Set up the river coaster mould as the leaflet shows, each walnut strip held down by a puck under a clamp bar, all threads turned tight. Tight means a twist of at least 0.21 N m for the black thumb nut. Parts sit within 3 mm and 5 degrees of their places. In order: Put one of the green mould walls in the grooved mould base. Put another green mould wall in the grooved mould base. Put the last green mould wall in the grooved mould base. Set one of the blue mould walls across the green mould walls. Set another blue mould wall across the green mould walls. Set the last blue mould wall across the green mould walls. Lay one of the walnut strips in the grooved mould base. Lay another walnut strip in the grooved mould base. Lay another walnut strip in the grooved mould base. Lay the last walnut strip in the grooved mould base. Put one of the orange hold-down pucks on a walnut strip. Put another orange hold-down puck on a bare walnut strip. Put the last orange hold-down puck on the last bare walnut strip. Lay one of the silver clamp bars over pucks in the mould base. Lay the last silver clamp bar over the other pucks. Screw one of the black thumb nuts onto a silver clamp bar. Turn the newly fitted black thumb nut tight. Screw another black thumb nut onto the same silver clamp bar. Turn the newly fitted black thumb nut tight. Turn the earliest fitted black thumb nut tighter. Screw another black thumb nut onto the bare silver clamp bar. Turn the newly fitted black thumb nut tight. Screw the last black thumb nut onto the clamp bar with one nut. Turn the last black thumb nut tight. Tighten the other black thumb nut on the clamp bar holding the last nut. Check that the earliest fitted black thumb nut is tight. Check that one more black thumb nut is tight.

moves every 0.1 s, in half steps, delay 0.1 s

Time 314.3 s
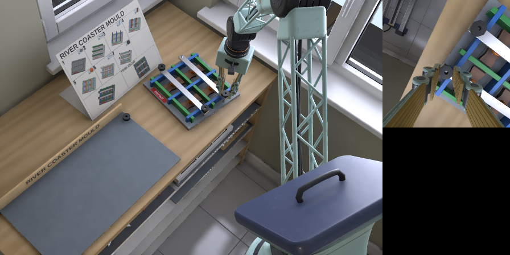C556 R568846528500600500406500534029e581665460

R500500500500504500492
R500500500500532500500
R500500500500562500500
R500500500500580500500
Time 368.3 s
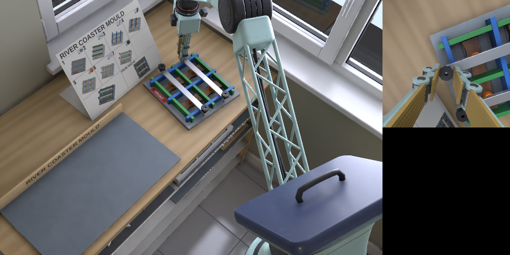C556 R523848577500600500508500400028e556701483

R500500500500582500500
R502500500500582500500
R502500500500584500500
R502500500500584500500
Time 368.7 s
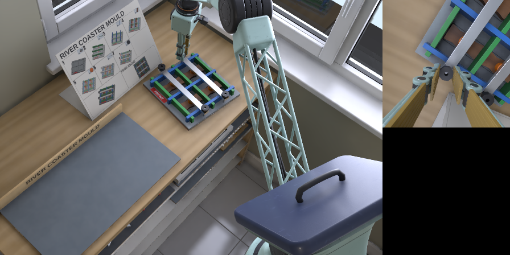C556 R523848577500600500449500414028e556701482

R500500500500578500500
R500500500500552500500
hold
hold
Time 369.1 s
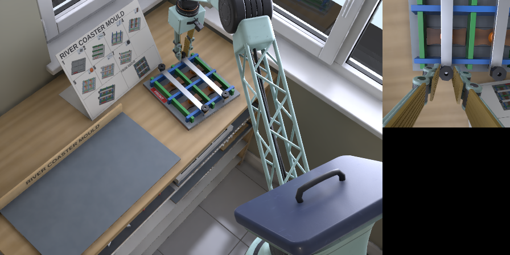C556 R523848577500600500416500446028e556701482

hold
R502500500500500500510
R502500500500500500509
hold
hold
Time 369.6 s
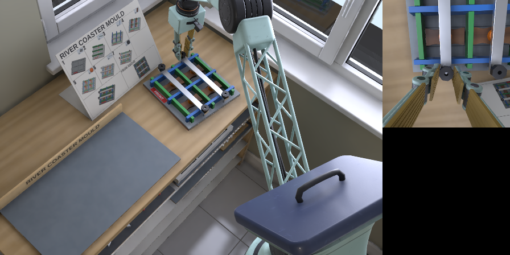C556 R523848577500600500416500446038e557701482

R498498500500484500500
R498498500500452500500
R500500500500426500500
R500502500500418500500
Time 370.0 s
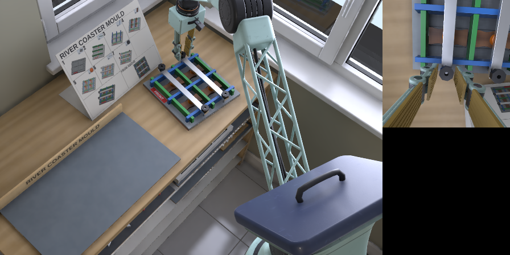C556 R523848577500600500425500433038e556701482

R500500500500418500500
R500500500500418500500
R500500500500416500500
R500500500500416500500
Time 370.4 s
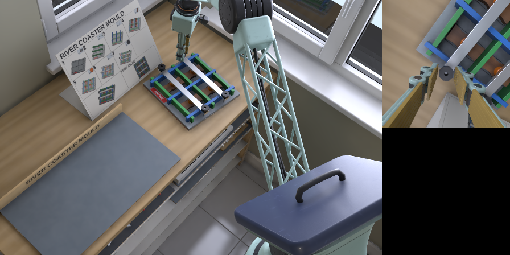C556 R523848577500600500485500401038e556701482

R500500500500418500500
R500500500500418500500
R500500500500418500500
R500500500500418500500
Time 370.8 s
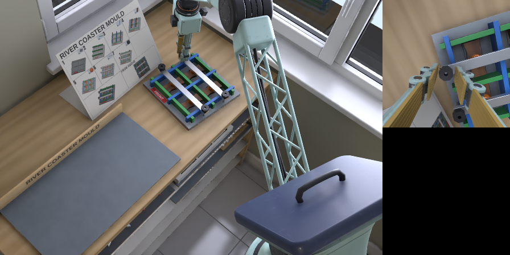C556 R523848577500600500545500411038e556701482

R500500500500418500500
R500500500500416500500
R500500500500416500500
R500500500500418500500
